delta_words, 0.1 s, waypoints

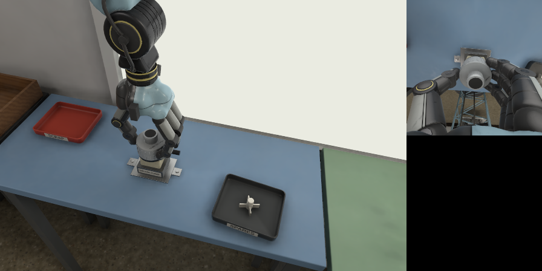R -102 502 467, 0 100 0, 98 0 -20, 62, tips 0 -41 175, 30 32 177, 0 44 178, -30 33 177. Camera 605, 3 72 70, 100 -5 0

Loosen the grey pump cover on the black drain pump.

R right 1 ccw 33 close 14t500525494i500494498m500478497r500492499
